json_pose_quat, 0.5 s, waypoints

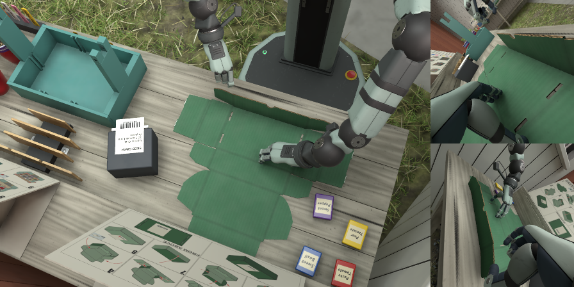R 398 -133 96, 6 4 -100, 79 60 7, 26, tips 13 13 91, 13 66 91, 5 37 63, -8 34 56. L 544 72 13, 1 -3 -100, -3 100 -3, 81, tips 13 7 102, 18 -89 104, 4 -89 105, -11 -90 102. Base. Camera 920 149 1111, -30 -22 -93, -36 93 -10
{"right": {"position": [0.398, -0.133, 0.096], "rotation": [0.020, 0.443, 0.896, 0.030], "gripper": 0.026, "thumb": [0.013, 0.013, 0.091], "index": [0.013, 0.066, 0.091], "middle": [0.005, 0.037, 0.063], "ring": [-0.008, 0.034, 0.056]}, "left": {"position": [0.544, 0.072, 0.013], "rotation": [0.005, -0.013, 1.000, -0.013], "gripper": 0.081, "thumb": [0.013, 0.007, 0.102], "index": [0.018, -0.089, 0.104], "middle": [0.004, -0.089, 0.105], "ring": [-0.011, -0.090, 0.102]}, "base": [0.000, 0.000, 0.000]}

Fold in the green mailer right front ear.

{"right": {"position": [0.371, -0.183, 0.032], "rotation": [0.000, 0.332, 0.943, 0.003], "thumb": [0.014, 0.013, 0.090], "middle": [0.005, 0.036, 0.063]}, "left": {"position": [0.542, 0.073, 0.004], "rotation": [-0.001, -0.013, 1.000, -0.003], "thumb": [0.010, 0.006, 0.102], "middle": [0.003, -0.089, 0.106]}}
